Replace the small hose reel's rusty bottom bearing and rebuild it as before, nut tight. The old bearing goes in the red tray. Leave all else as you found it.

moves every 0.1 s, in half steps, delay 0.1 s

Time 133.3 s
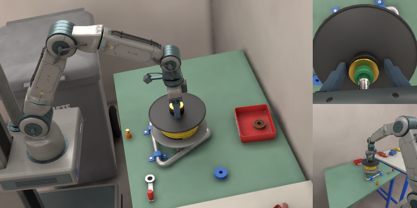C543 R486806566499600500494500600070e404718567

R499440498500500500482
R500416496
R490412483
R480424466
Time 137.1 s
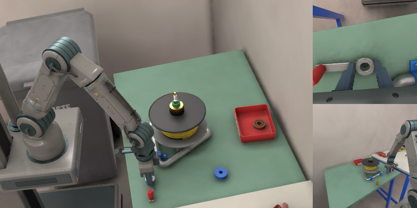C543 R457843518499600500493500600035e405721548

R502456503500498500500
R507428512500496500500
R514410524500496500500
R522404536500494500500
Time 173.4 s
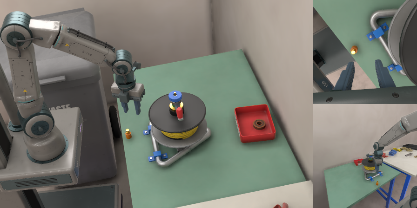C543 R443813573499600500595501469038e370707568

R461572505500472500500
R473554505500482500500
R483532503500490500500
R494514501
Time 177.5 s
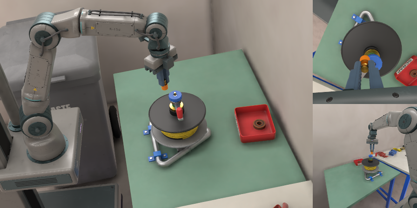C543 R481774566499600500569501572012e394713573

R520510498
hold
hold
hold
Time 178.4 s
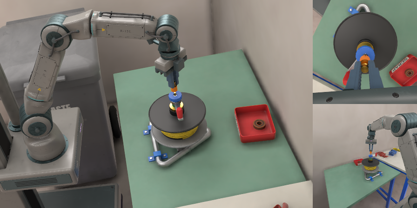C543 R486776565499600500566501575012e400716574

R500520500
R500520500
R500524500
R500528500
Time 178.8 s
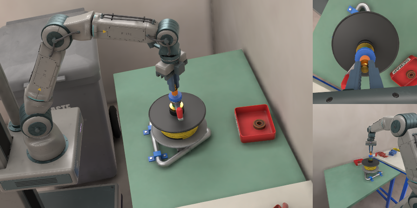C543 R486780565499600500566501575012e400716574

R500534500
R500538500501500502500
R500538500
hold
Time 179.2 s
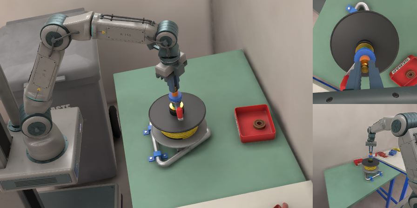C543 R487781565501600500566499575012e400716574

hold
R500528500
R500516500
R497506499
R497498499
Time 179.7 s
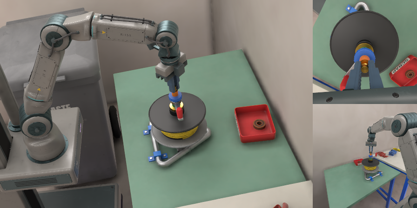C543 R487781565500600500566499575012e400716574

hold
R497496499
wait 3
R500500500500500500500
hold
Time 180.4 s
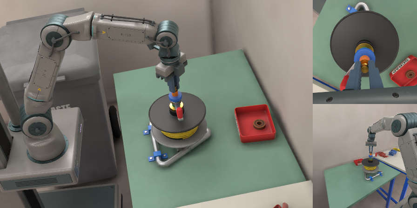C543 R487781565500600500566500575012e400716574

hold
hold
R500500500500500500525
hold
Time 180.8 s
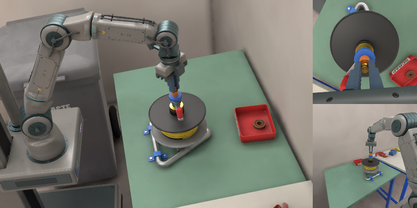C543 R487781565500600500566500575012e400716574

hold
hold
R499492498
R497472499499500503500
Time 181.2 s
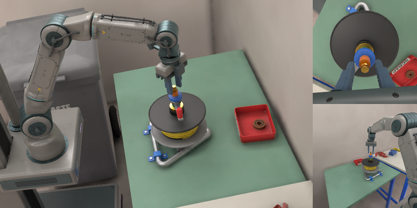C543 R487781565500600500566500575037e400716574

R496448500499496503540
R488426500500486500540
R477414497500476500540
R467414496500468500533
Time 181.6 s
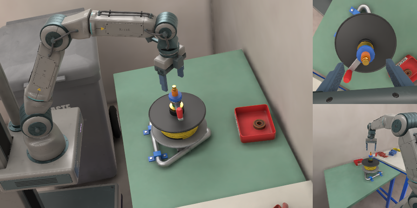C543 R486771565499600500563501578077e399715573

R460422499500466500500
R449428496500468500500
R444442496500472500500
R451468496501480502500
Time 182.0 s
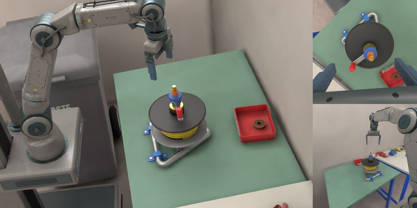C543 R477754564500600500543500590110e391712571

R464490498501488502500
R483500499
hold
hold
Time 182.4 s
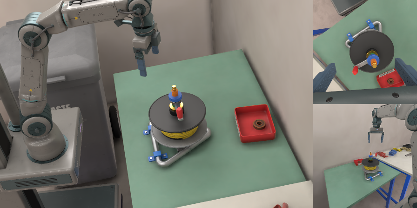C543 R469750564499600500533500594110e384710570

hold
hold
hold
hold
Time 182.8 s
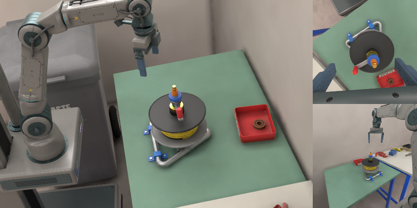C543 R469750564499600500533500594110e384710570

hold
hold
hold
hold
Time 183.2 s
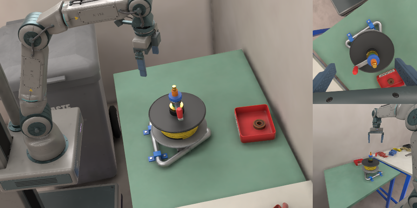C543 R469750564499600500533500594110e384710570

done
